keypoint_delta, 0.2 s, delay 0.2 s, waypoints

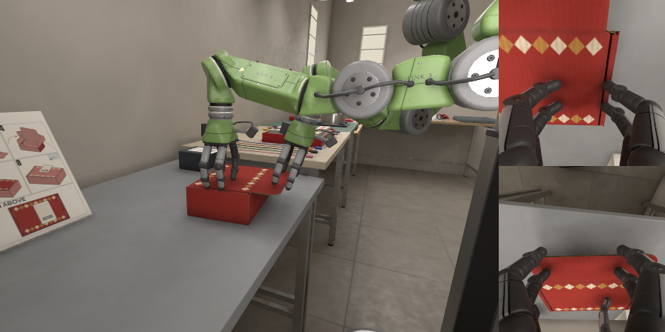R 103 210 709, -25 97 7, -30 0 -95, 100, tips 18 -58 147, 18 58 147, -18 58 146, -18 -58 147. L -67 207 663, -1 100 0, -30 0 -96, 60, tips 19 38 146, 18 -37 146, -18 -38 147, -18 38 147. Base. Camera 300, 1 25 97, 100 -2 0

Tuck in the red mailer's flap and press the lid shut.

R498525500502500505499500496t500500500i500499500m500499501r500501500 L504518499501500494503501503i500499501m500500500r500500499 B500500500
